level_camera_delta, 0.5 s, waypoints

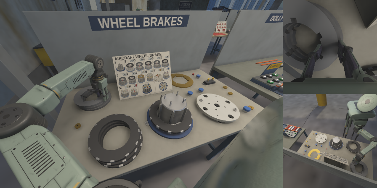R -269 456 518, -10 99 4, 93 11 -34, 47. Base. Head -34 40. Camera 507, 0 64 77, 100 0 0

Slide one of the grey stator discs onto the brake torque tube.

R486417503486501465489 E500500
